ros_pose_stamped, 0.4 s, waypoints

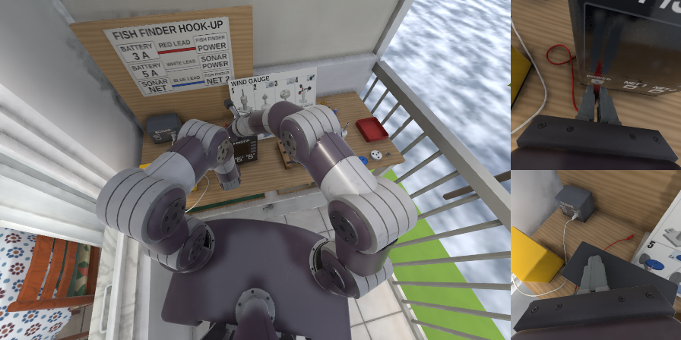R 502 197 203, 36 62 -69, 87 -49 1, 0. L 423 190 51, 62 26 -74, 40 -92 0, 12. Base. Camera 5 8 806, 49 6 -87, 12 -99 0
right_pose: {position: {x: 0.5023, y: 0.1972, z: 0.2034}, orientation: {x: -0.793, y: -0.468, z: -0.339, w: 0.194}}
right_gripper: {position: 0.0000}
left_pose: {position: {x: 0.4231, y: 0.1898, z: 0.0507}, orientation: {x: -0.913, y: -0.190, z: -0.353, w: 0.071}}
left_gripper: {position: 0.0117}
base: {forward: 0.0000, left: 0.0000, turn_left: 0.000}

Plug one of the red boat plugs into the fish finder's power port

right_pose: {position: {x: 0.5012, y: 0.1964, z: 0.1981}, orientation: {x: -0.795, y: -0.467, z: -0.334, w: 0.193}}
left_pose: {position: {x: 0.4337, y: 0.1940, z: 0.0504}, orientation: {x: -0.913, y: -0.190, z: -0.354, w: 0.071}}
left_gripper: {position: 0.0002}
